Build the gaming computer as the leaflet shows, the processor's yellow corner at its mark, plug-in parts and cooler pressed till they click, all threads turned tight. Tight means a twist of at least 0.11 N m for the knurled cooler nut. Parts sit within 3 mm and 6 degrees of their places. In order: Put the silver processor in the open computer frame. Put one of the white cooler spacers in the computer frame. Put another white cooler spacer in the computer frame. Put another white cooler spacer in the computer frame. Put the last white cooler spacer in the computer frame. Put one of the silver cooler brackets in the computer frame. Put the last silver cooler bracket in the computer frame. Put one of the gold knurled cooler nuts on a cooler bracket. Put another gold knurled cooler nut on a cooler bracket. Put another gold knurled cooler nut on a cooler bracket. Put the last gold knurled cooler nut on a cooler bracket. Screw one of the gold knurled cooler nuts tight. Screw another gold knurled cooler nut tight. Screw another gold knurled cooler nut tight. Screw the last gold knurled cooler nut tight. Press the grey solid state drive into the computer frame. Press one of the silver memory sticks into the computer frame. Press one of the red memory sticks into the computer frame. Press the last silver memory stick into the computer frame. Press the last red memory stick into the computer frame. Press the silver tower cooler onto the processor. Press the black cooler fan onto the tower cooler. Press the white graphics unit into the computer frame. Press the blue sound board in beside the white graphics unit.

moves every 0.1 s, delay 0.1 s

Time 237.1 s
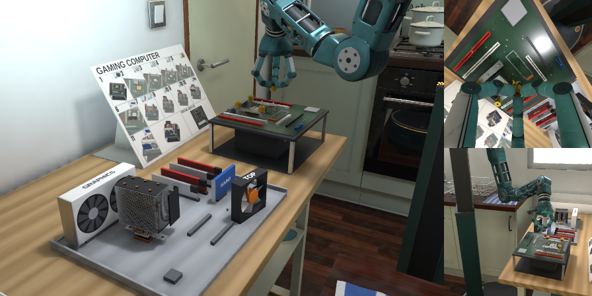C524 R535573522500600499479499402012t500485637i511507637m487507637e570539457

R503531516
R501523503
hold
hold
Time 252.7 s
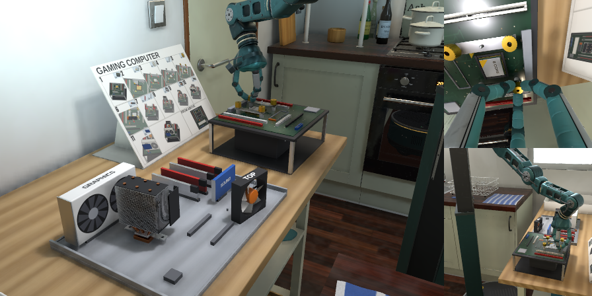C524 R520585542507599513476489596012t500486651i512507652m488507652e545504498

R500499501491554511500
R500499501493554507500
R499499501496555503500
R499499500498556501500m517490490
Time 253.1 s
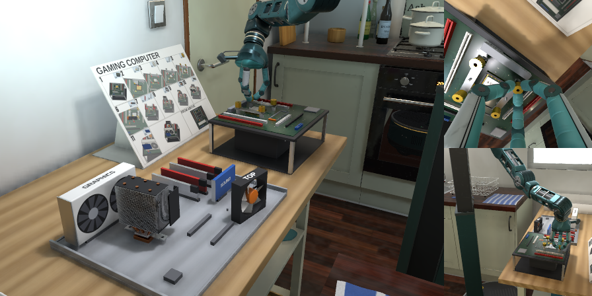C524 R521586543501600501552498585011t500485651i512507652m488507651e555509500

R499499500500557501500
R499499500500557501500
R499499500500556501500
R499499500501556500500
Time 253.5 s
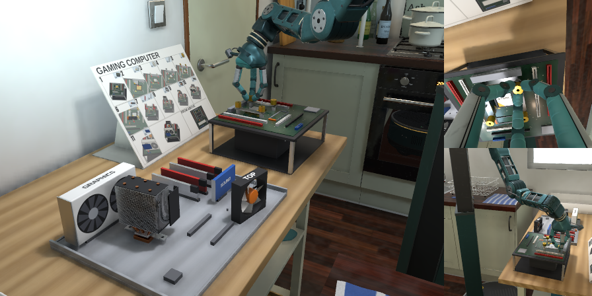C524 R520586542500600499598500520012t500486651i512507652m488507652e563524488

R499499500501557500500
R499499500501556500500
R499499500501552500500
R499499500501533501500
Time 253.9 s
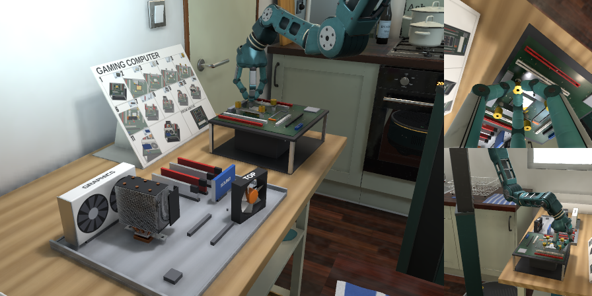C524 R520586542500600499582499443011t500486651i512507652m488507652e566532476

R499499500501513501500
hold
hold
R500499500500499499500t500510495i486492491m513493492
R500499500500498499500t500503499i495497498m505497498
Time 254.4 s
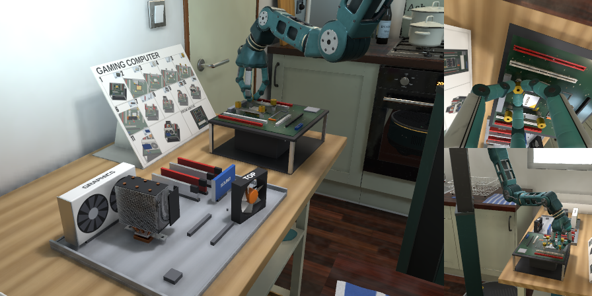C524 R520586542499600500569501428011t500486651i512507652m488507652e565533472

R500499500500495500500t500499500i501500500m499500500
R500499500500489500500t500499500
R500500500499476500500t500498499i501501499m499501499
R500501500499463500500t500498499i501501499m498501499
